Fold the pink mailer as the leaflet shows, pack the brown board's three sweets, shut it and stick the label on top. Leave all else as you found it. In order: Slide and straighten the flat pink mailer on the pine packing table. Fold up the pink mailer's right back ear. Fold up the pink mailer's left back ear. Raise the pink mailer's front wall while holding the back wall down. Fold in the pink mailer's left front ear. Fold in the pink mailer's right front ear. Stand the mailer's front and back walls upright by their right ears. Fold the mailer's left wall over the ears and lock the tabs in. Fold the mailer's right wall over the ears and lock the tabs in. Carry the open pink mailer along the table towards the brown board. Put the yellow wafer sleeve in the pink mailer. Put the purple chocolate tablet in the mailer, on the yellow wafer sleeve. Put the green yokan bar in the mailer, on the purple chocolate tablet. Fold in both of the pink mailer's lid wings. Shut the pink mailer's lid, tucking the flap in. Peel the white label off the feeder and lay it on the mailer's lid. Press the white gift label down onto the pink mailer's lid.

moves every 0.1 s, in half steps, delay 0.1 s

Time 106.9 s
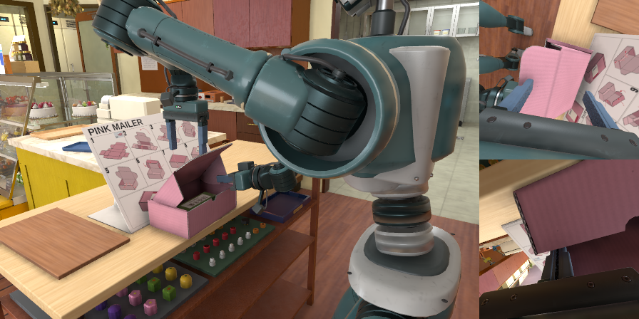C517 R482587481422521559439493421002e558556513 L466560454500600499415500552088e458488381

L505560496494498489500e491534512
L497558500494500489487
L492550503496500491500
L486540505499500498475
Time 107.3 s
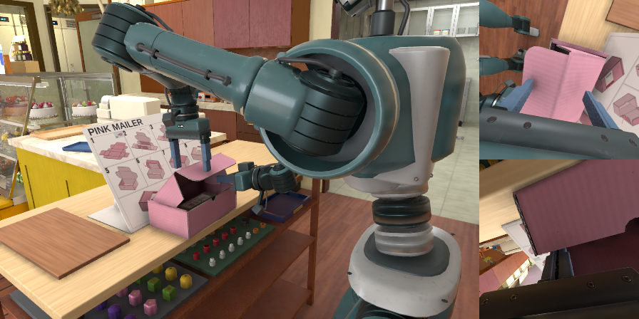C517 R482587481422520559439493421002e558556512 L468572453507600496415509552086e457495383

L483526508507500512500
L485520506512498519490
L490516503509498516494
R500496497500498500510 L490514503506500511500
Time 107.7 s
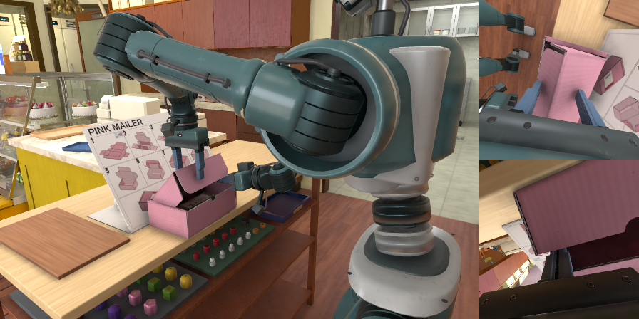C517 R482587481422521559439493421002e558556513 L466577454502600499415503552060e456497384

L490514503
L492514503502498503500
hold
R510494490500500503500 L494514502502498503494
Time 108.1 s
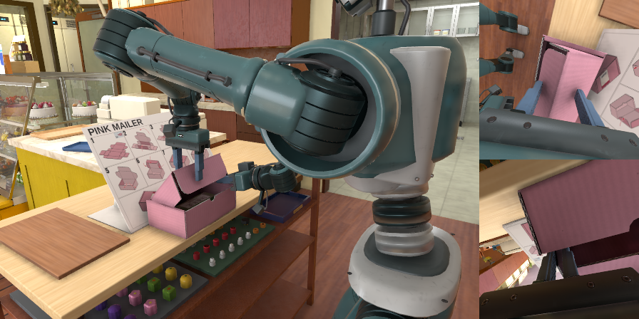C517 R482588482422521559439494421012e558556513 L465577454498600501415498553057e456496384

R543490470 L492514503505498506500
R569488466 L496518501507498510493
R565492504 L497520500510498513500e506486501
R549498548502500496500 L500522497510498517504e507484502
